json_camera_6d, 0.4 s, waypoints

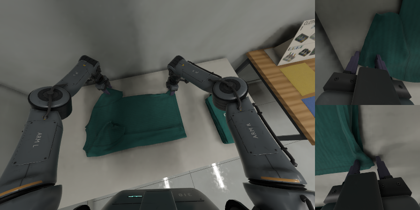R 102 -110 813, -4 37 93, -21 -91 36, 50. L -378 -117 816, 3 37 93, -11 93 -36, 48. Base. Camera 735, 0 -36 -93
{"right": {"position": [0.102, -0.110, 0.813], "rotation": [-0.978, 0.180, -0.110, -0.208, -0.911, 0.356], "gripper": 0.050}, "left": {"position": [-0.378, -0.117, 0.816], "rotation": [0.994, 0.088, -0.070, -0.107, 0.927, -0.361], "gripper": 0.048}, "base": [0.000, 0.000, 0.000]}

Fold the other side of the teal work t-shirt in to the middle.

{"right": {"position": [0.103, -0.109, 0.815], "rotation": [-0.978, 0.179, -0.110, -0.207, -0.911, 0.356], "gripper": 0.050}, "left": {"position": [-0.378, -0.116, 0.819], "rotation": [0.994, 0.088, -0.070, -0.107, 0.927, -0.361], "gripper": 0.048}, "base": [0.000, 0.000, 0.000]}
